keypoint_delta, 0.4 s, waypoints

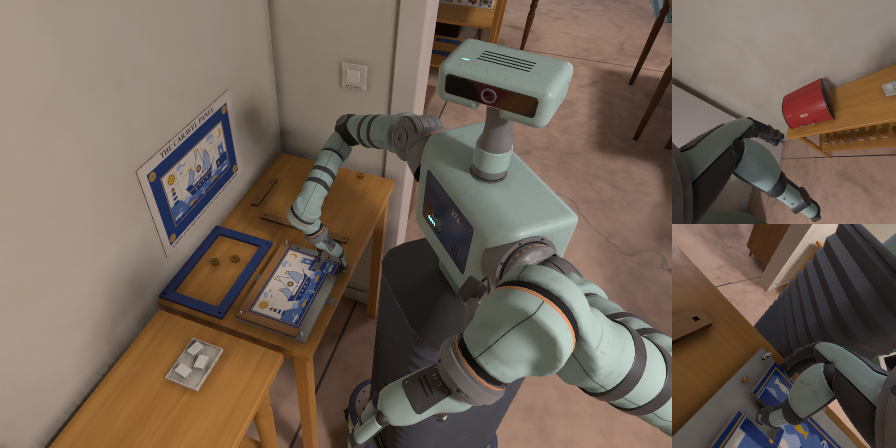R -17 1062 929, -15 99 6, 92 16 -36, 56, tips 13 5 105, 18 74 105, 3 73 105. L 68 517 219, 0 100 0, 95 0 31, 81, tips 13 10 103, 18 -89 104, 3 -90 105. Base. Camera 1092, 0 70 72, 100 0 0

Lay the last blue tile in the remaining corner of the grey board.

R483500506495495503486499507t499500500i500500500m500500500 L500500500 B500500500
